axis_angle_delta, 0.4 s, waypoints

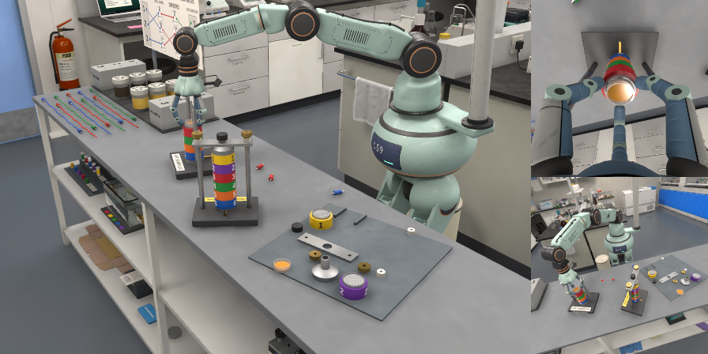R 628 -290 164, 0 0 -100, 66 75 0, 49, tips 0 -32 147, 28 16 147, -28 16 147. Base. Camera 1166 1331 783, -40 -81 -44, -89 45 -2

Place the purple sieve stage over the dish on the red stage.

position: -0.2 0.1 1.4; gripper: 5.2; thumb: 0.0 -0.1 0.0; index: 0.2 0.1 0.0; middle: -0.1 0.1 0.0
